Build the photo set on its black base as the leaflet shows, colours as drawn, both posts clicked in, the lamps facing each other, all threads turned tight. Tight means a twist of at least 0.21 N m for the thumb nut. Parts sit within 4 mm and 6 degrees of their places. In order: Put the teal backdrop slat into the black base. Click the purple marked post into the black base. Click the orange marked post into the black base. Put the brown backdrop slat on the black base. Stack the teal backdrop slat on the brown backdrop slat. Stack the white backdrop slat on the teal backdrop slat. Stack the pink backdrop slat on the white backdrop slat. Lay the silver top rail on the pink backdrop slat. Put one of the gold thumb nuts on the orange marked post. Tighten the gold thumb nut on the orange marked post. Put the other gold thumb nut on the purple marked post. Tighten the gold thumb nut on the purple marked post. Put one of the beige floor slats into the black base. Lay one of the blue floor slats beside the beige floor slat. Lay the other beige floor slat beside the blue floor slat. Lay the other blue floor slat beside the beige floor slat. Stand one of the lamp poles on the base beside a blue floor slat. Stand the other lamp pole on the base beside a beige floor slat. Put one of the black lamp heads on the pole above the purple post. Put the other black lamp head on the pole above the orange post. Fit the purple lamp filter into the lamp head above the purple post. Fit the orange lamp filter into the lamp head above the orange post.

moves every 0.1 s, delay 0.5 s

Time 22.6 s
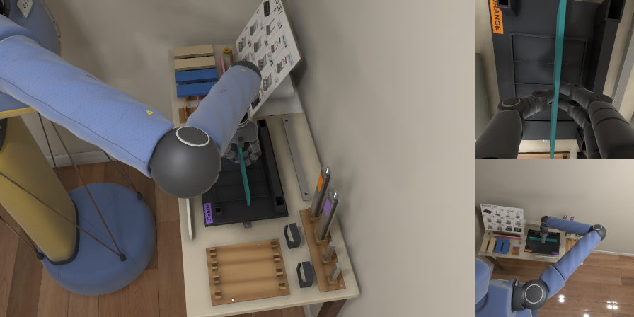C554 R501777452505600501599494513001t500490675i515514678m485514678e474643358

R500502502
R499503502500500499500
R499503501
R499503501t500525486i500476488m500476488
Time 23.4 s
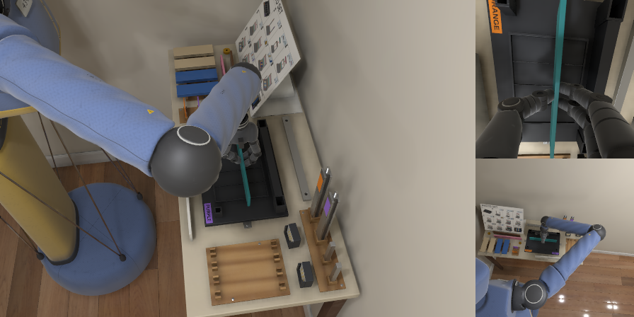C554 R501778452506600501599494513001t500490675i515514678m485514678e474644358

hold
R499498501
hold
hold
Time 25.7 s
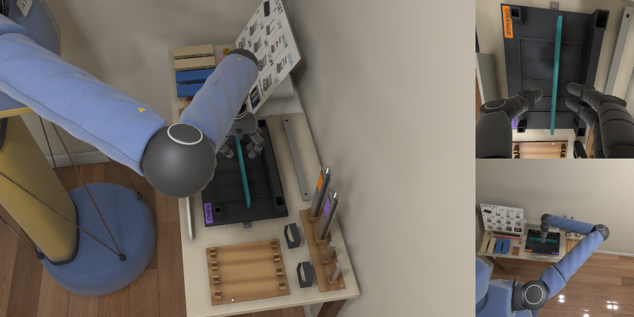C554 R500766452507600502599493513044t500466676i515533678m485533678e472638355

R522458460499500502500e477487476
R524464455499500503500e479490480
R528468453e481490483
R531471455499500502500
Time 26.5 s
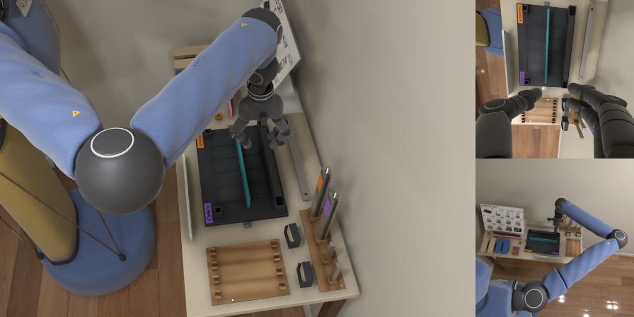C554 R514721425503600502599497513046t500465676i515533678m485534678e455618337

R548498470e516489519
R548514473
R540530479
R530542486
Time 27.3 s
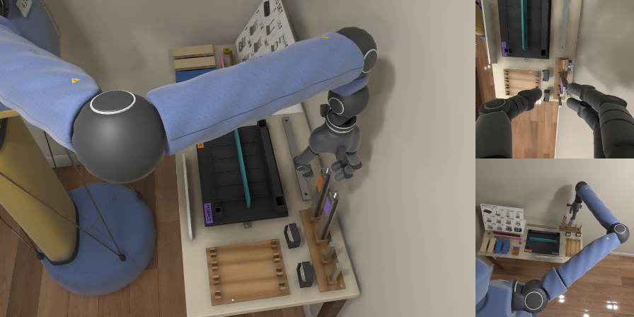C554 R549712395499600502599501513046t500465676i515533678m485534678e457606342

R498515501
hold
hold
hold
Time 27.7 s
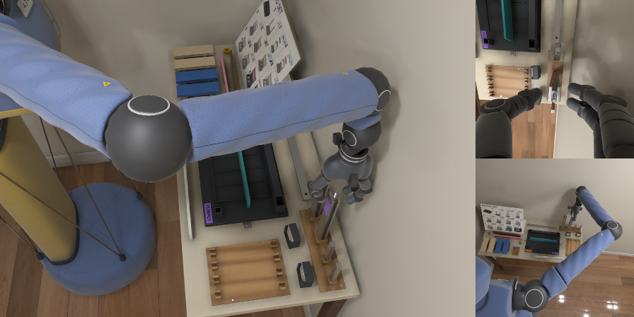C554 R559731390498600501599502513046t500465676i515533678m485534678e464614347

hold
R498501501t500502500i500497500m500497500
R497505502t500511500i500489500m500489500
R497508502499500500500i500488500m500488500
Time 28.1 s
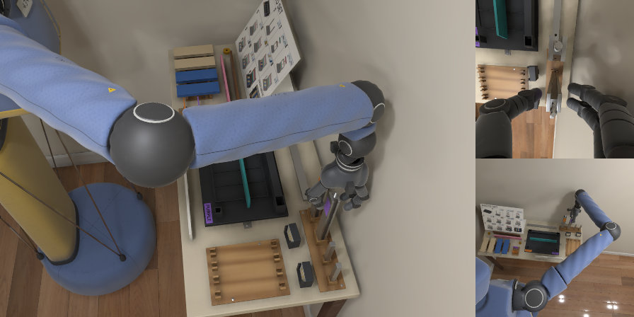C554 R559739390500600501599500513046t500465676i515533678m485534678e465618347

R498508501t500511500i500488500m500488500
R498506501t500502500i500498500m500498500
R498504501t500512496i500491497m500491497
Rt500502500i500499500m500499500
R499499501t500511496i500490497m500491497
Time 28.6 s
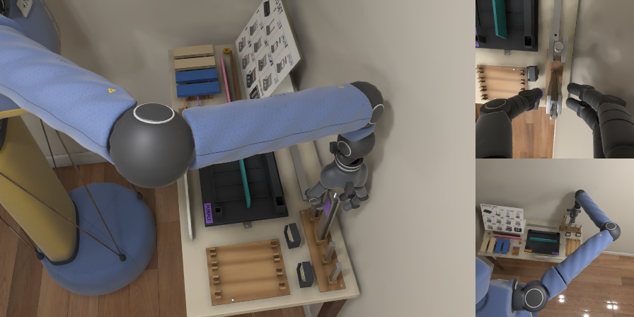C554 R559740390500600501599500513040t500468676i515530678m485531678e465618347

Rt500521491i500482494m500483494
Rt500528486i500476490m500477490
Rm500478491
Rm500478491
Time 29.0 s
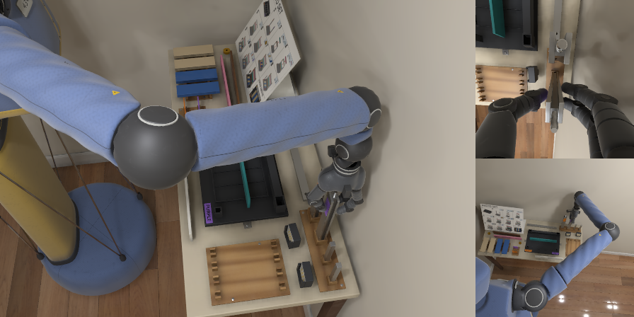C554 R558744390499600500599500513020t500478676i515521678m485521678e465620348

Rt500527487
R498497501
R498495501
R499491501
R499482501
R498474502e501490503
R493467503e498487500
R487462506500500501500e495486497
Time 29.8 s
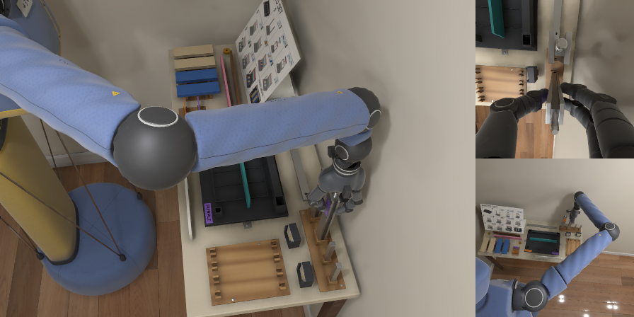C554 R558744390500600500599500513015t500480675i515519677m485519677e465620348

R474461514e490486492
R463463524e486487488
R456474534e489493490
R455487540e495498495
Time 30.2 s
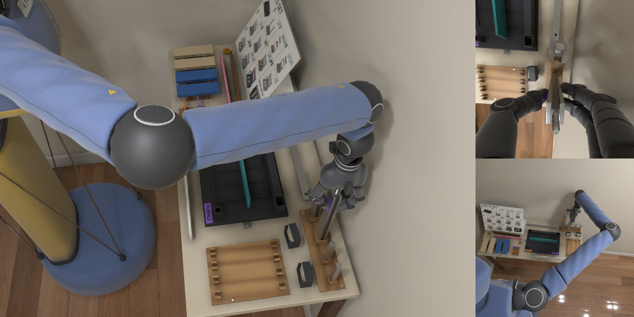C554 R558739390500600500599500513015t500481675i515519677m485519677e464617347

R461505542e502503501
R469517540e507508505
R480522528e509511507
R488520516e506509504
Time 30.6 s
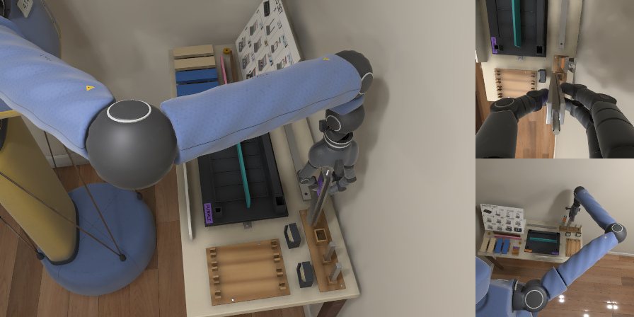C554 R548723396500600500599500513015t500481675i515519677m485519677e458610342

R494511507
hold
hold
hold
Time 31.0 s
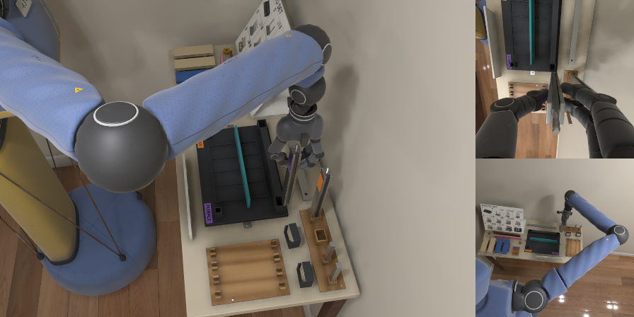C554 R532724413500600500599500513015t500481675i515519677m485519677e458610341

hold
hold
hold
R499497501
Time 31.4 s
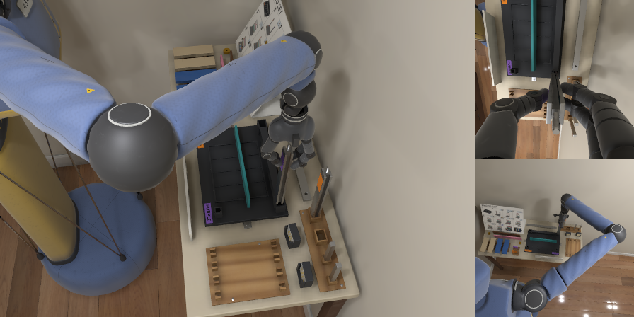C554 R530730417499600500599501513015t500481675i515519677m485519677e459612342

hold
hold
hold
R499499501500500499500
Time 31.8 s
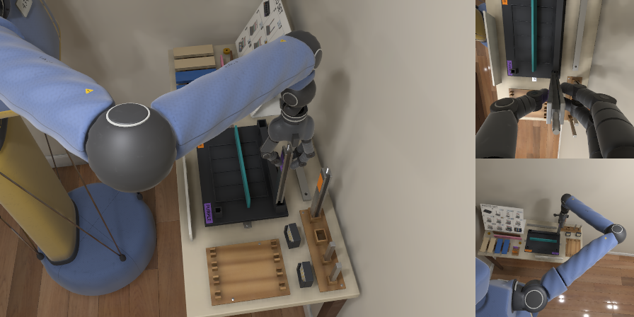C554 R529730417499600500599501513015t500481675i515519677m485519677e459612342

R499501501500500498500
R498502501500501497500
R499502501
R499502501
R499502501
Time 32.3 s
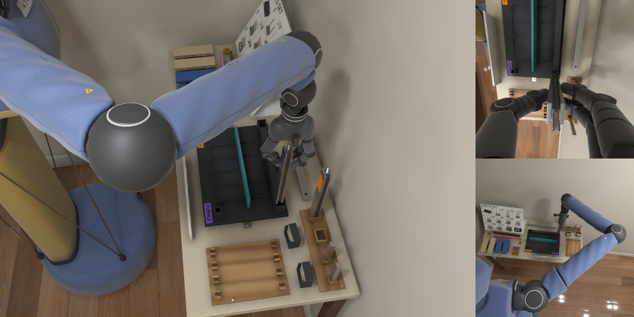C554 R530730417499600500599501513015t500481675i515519677m485519677e459612342

R498502501
R498502501
R498503501
R499503501
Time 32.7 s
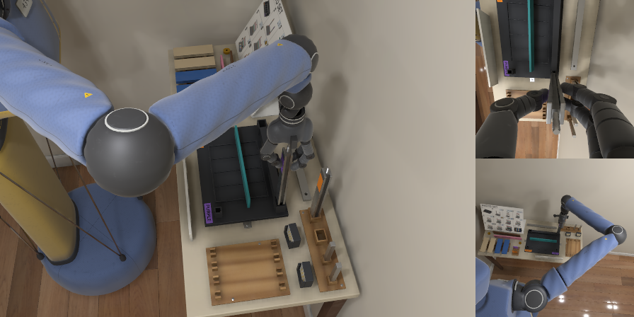C554 R530732417502600500599498512015t500481675i515519677m485519677e458614341

R499503501t500526488
R499503501
R498503501
R498503501
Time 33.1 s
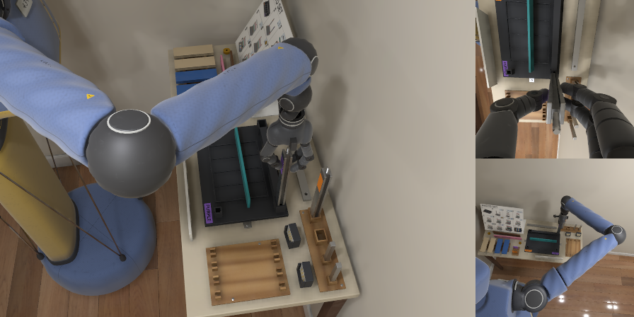C554 R530734417502600500599498512015t500481675i515519677m485519677e459614341

R499503501
R499503501
R498503501
R498503501
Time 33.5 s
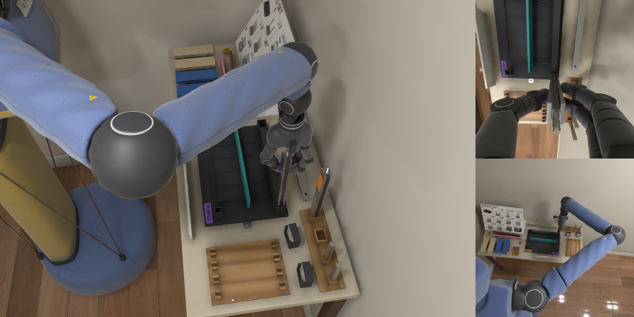C554 R530736417502600500599498512015t500481675i515519677m485519677e459616342

R498502501
R498502501
R499501501
R499500501
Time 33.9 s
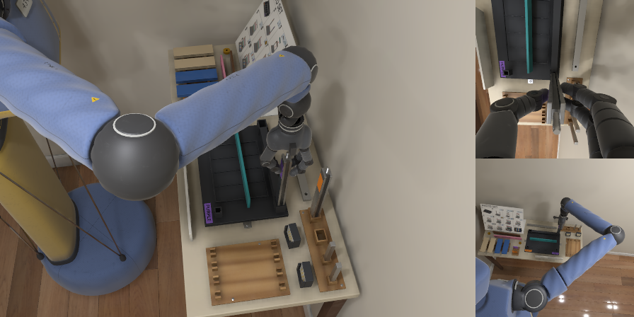C554 R530739417502600500599498512015t500481675i515519677m485519677e460617342

hold
hold
hold
hold
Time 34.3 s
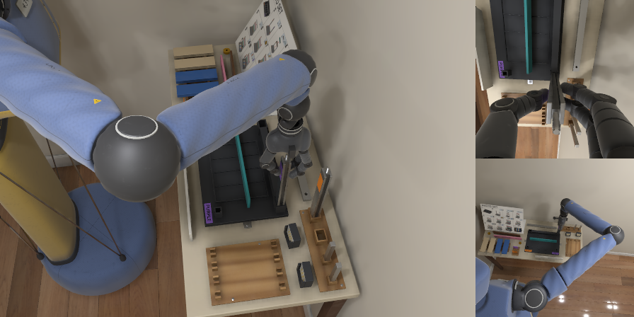C554 R530741417502600500599498512015t500481675i515519677m485519677e460618342

hold
R498497501
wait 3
R498499501
R498500501i500476490
R499502501
R499504500e502501502
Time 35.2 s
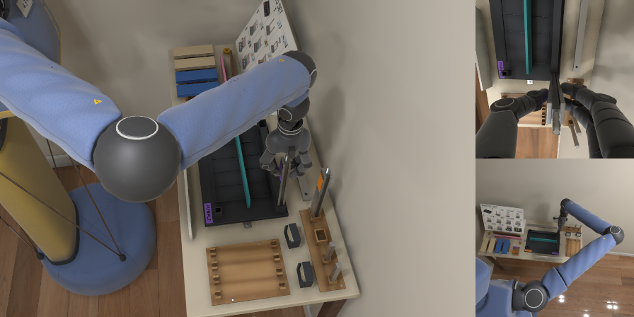C554 R530742417502600500599498512015t500481675i515519677m485519677e460618342

R498505500
R498507501
R498508500
R498508500t500527487i500477491
R498505501
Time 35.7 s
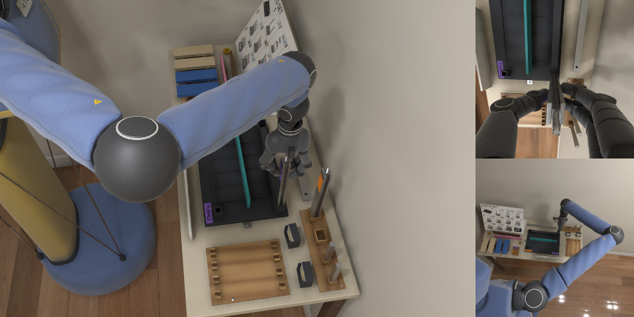C554 R530742417502600500599498512015t500481675i515518677m485519677e460619342

R498503501
R498501501
R498498501
hold
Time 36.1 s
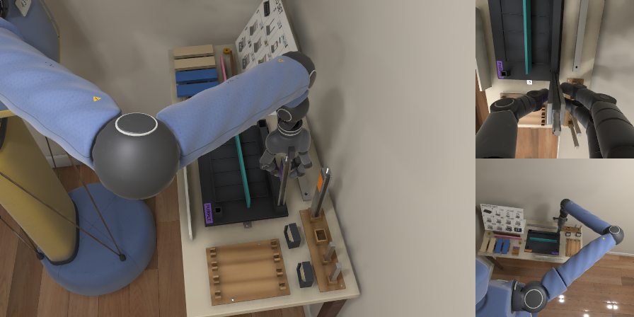C554 R530743417502600500599498512015t500481675i515518677m485519677e460618342

R498498501
hold
hold
Rt500517493i500486495m500486495
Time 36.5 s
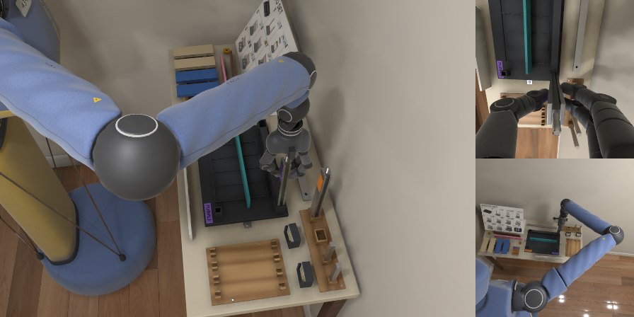C554 R530742417502600500599498512015t500481675i515519677m485519677e460618342

Rt500503499i500497499m500497499
Rt500499500i500501500m500501500
Rt500498500i500502500m500502500
Rt500497500i500503500m500503500
R498496501t500494500i500507500m500506500
R498486501t500487501i500513500m500513500
R498475501t500489501i500511500m500511500
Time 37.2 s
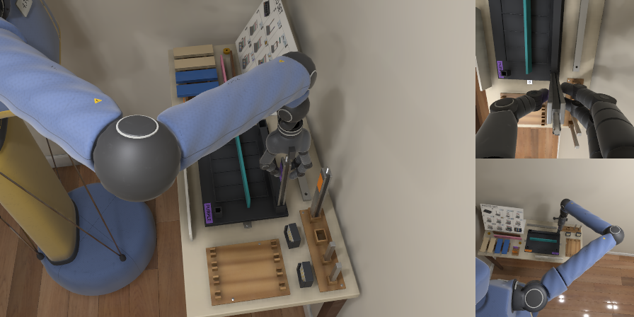C554 R530742417502600501599498512017t500480675i515520678m485520678e460618342

R498466500500499500500m500507500e496486499
R498461499500497501500
R499459498499485501500
R501460496499472500500t500499500
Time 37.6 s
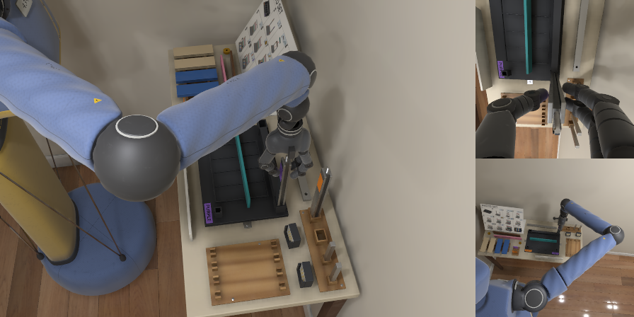C554 R530741417502600500599498512027t500475675i515525678m485525678e460618342

R503460494499463500500e494482499
R505461492498459500500e496480502
R508463493498457501500e498481504
R511467495499457501500e501484507
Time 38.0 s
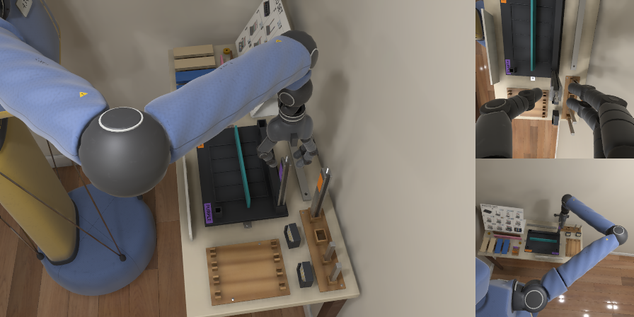C554 R529727416502600501599498517045t500466676i515534678m485533678e457612340

R515472497499457501500e505485511
R519477499498457500500e508483515
R523487501498457500500e511476522
R525498501499456500500e514480525
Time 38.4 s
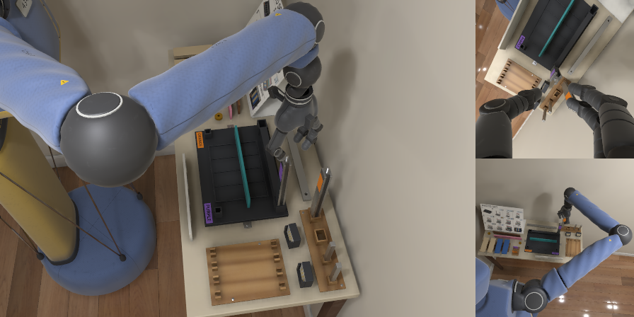C554 R532710413502600501574498567046t500465676i515534678m485533678e454604339

R523510501499457500500e514492521
R519519499499456499500
R515524498499457499500
R511526498499457499500
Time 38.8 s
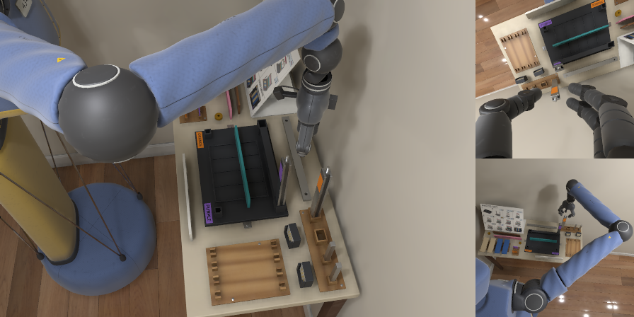C554 R539699412501600501518499598046t500465676i515534678m485533678e455596343

R509528499500458499500
R507531498500457500500
R506532498500458499500e512526503
R504533499500460499500e510532498
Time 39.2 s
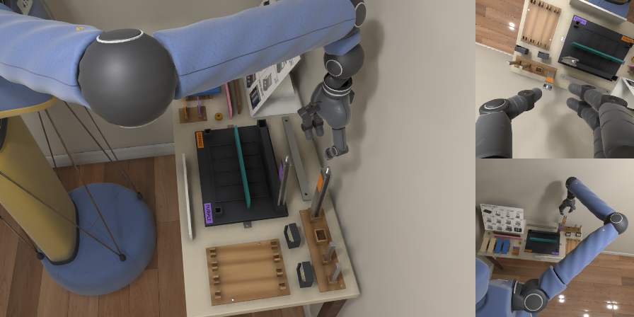C554 R549706411500600500453500588046t500465676i515534678m485533678e461591353

R502533498500464499500e508535496
R501532498500469499500e508529500
R499528499500479500500e507520503
R499522501500489499500e506519502
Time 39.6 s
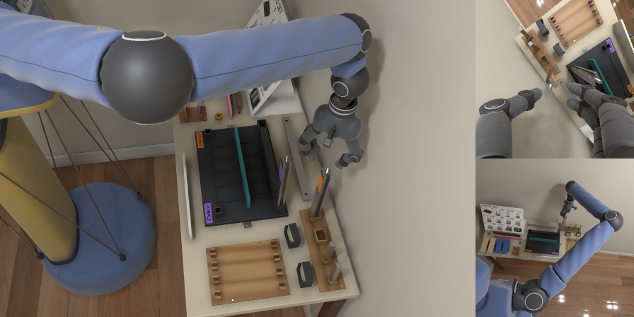C554 R554717410499600500413499550046t500465676i515534678m485533678e466594357

R499514502500496499500e504517500
hold
hold
hold
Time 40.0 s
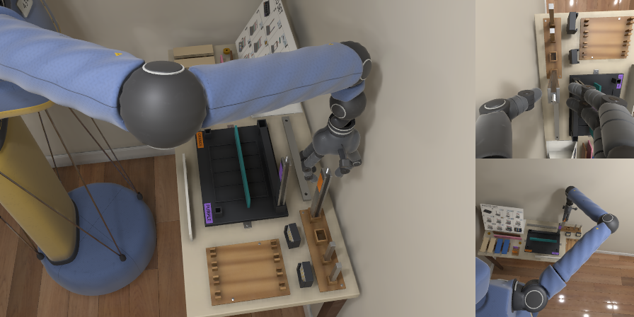C554 R556732409499600500400499497046t500465676i515534678m485533678e469606356

R499501501t500506500i500493500m500494500
R499505501t500511500i500488500m500489500
R499508501t500511500i500488500m500489500
R499508500500501499500t500511500i500489500m500489500
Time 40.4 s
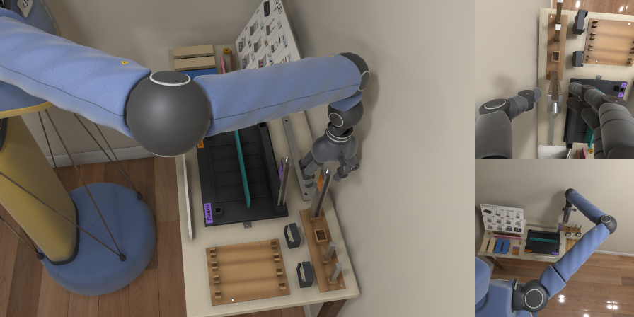C554 R556739409499600499401499487046t500465676i515534678m485533678e470611356

R499506501t500507498i500495498m500495499
R498503501t500502500i500497500m500498500
R498501501t500505499i500496499m500496499
Rt500516494i500487496m500487496
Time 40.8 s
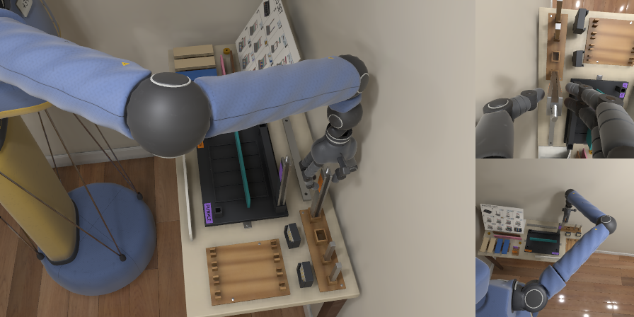C554 R556741409500600499401499487032t500472676i515526678m485527678e470612357

Rt500527488i500479492m500479492
Rt500528486i500477491m500478491
Rt500527487i500478491
Rt500525488i500479492m500480492
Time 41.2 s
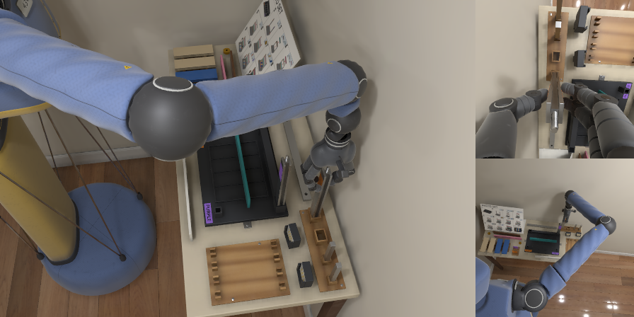C554 R556744409500600500401500488020t500478676i515520678m485521678e471614356

Rt500524489i500480492
Rt500523489m500481492
R499496501i500481493m500482493
R499492501
R499483501t500523490
R498475502t500522490
R495467507
R491464513i500482493
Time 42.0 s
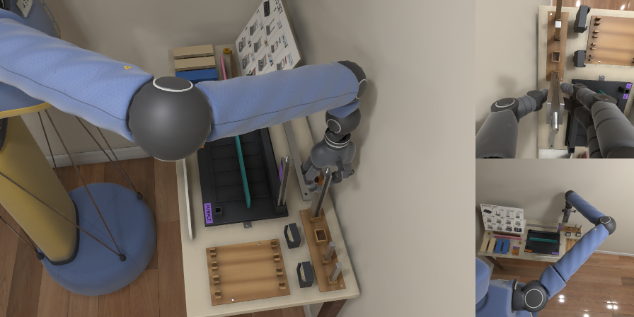C554 R556744409500600500401500488016t500481676i515519677m485519677e471614356

R484464527e501483507
R478466541e504483512
R475471551e507485516
R475479553
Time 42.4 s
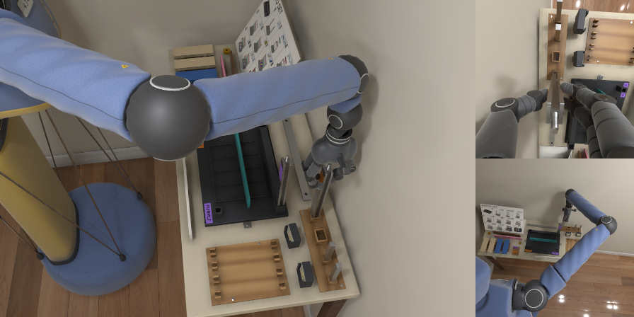C554 R556740409500600500401500488016t500481676i515519678m485519677e470612355

R475484556t500521491m500483494
R474488557
R474492558e516497528
R475495558e516496530
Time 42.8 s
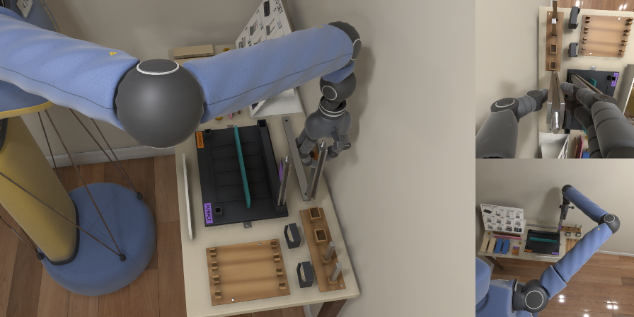C554 R550724420501600500401501488016t500481676i515519678m485519677e468604356

R475498559501499501500e517498534
R475500558t500520491i500483493e517501535
R475504558m500484494e518504537
R476508557t500519492e518507539
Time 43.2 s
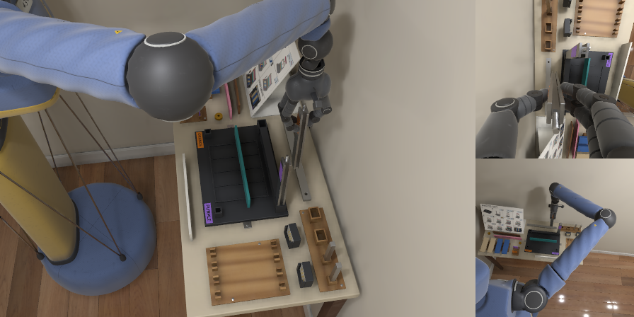C554 R541718440501600499401501488016t500481676i515519678m485519678e473600365

R479514551e517512537
R481520543e515515532
R487521528e511516522
R493518513e507515512
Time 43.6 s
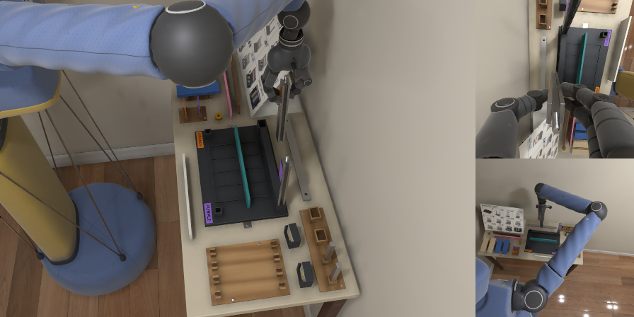C554 R530717468500600499401500487016t500481676i515519678m485519678e480598379

R497510504e503510503
hold
hold
R498497501
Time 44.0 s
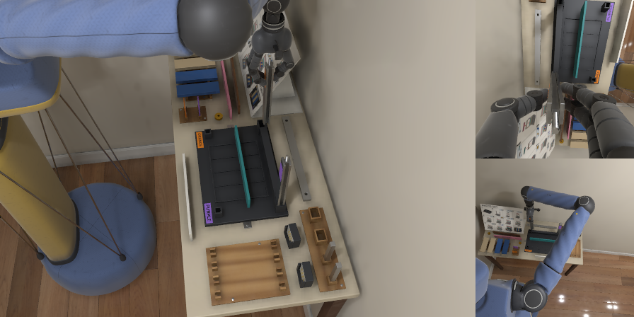C554 R522723488500600499401500487016t500480676i515519678m485519678e487601396

R498498501
R499500501500500501500
R500502501499501502500
R500502501
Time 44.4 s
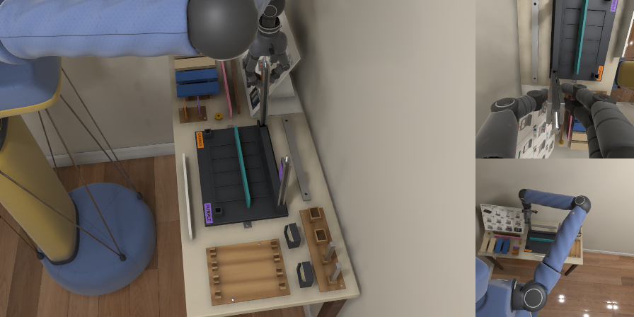C554 R520730494500600500401500487016t500480676i515519678m485519678e489604399

R500502501
R499501501
R498501501
R498501501
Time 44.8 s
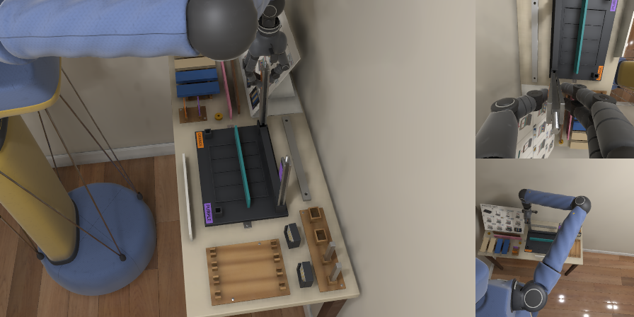C554 R520730494500600500401500487016t500480676i515519678m485519678e489605399

R498502501
R499502501
R499503500
R498503500
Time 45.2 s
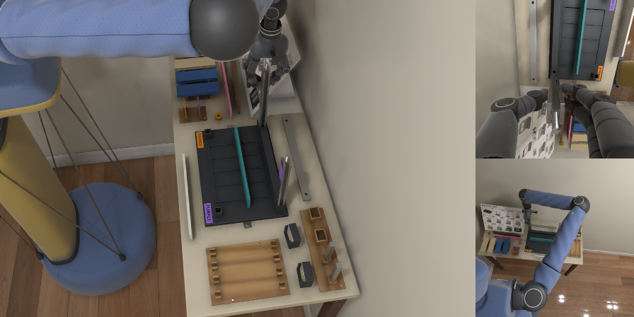C554 R520732494498600499401498488016t500480676i515519678m485519678e489606400

R498504501
R498504501
R498503501
R499503501
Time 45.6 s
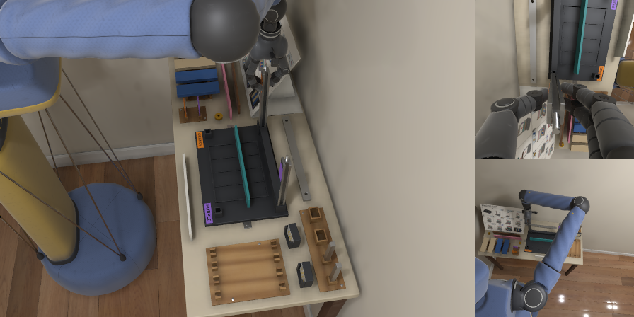C554 R520734494498600499401498488016t500480676i515519678m485519678e490607400

R499503501
R498503501
R499503501
R499504501
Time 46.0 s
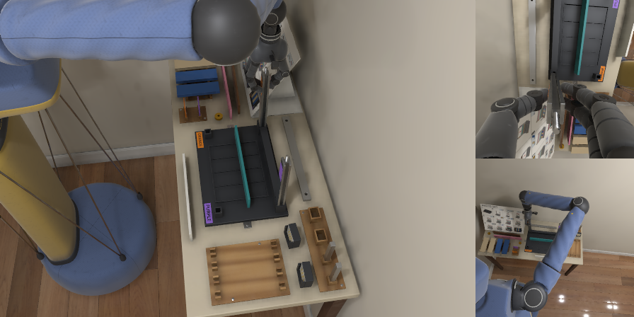C554 R520736494498600499401498488016t500480676i515519678m485519678e490609400

R498503500
R498502500
R499500501
R499499501
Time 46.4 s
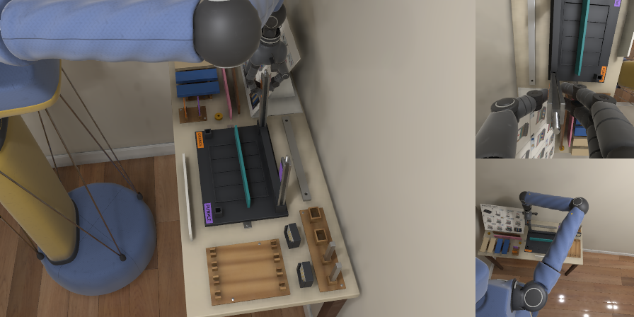C554 R520739494498600499401498488016t500480676i515519678m485519678e490610400

hold
R498498501
hold
Rt500522490i500481492m500481492
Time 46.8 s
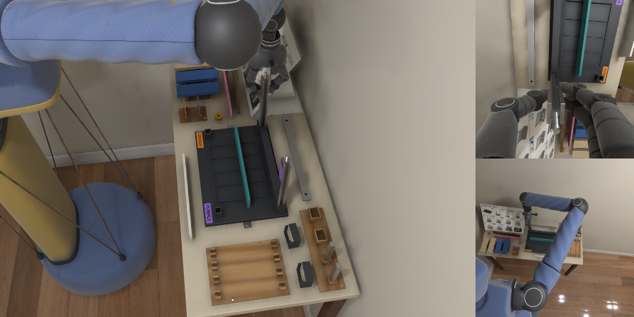C554 R520741494498600499401498488016t500480676i515519678m485519678e491612401

R499499501t500527487i500477490m500477490
R499501501t500528486
R498502501i500476490m500476490
R498504501
R498506500
R499507500
R499508500
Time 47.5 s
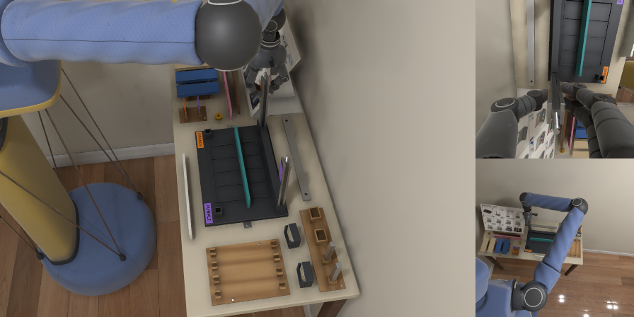C554 R520742494498600499401498488016t500481676i515519678m485519678e491612401

R498508501
R498506501
R498504501e500500499
R498501501
